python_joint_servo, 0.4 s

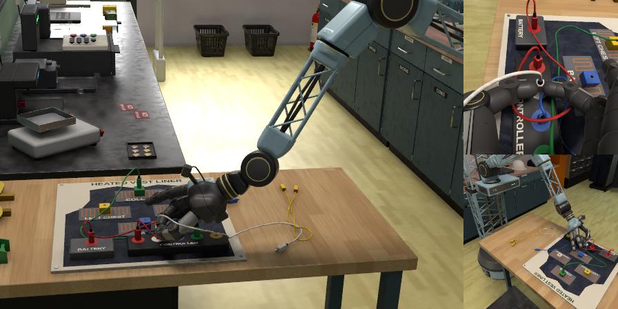R joints -5 60 2 89 31 -27 66, 1008 43 919, 81 -14 -56, -13 -99 5, 5, tips 0 -16 157, 30 95 176, 0 12 160, -30 103 173. Torso joints 591. Base. Camera 1180 1562 1701, -20 -91 -36, -98 20 4
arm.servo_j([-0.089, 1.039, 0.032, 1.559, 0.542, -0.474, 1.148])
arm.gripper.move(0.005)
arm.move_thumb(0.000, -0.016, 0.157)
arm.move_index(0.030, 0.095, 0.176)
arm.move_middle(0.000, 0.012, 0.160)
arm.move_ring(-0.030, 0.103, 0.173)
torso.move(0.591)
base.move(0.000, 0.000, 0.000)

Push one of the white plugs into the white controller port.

arm.servo_j([-0.093, 1.061, 0.024, 1.545, 0.532, -0.477, 1.163])
arm.gripper.move(0.000)
arm.move_thumb(0.000, -0.004, 0.150)
arm.move_middle(0.000, -0.009, 0.146)
arm.move_ring(-0.030, 0.108, 0.170)
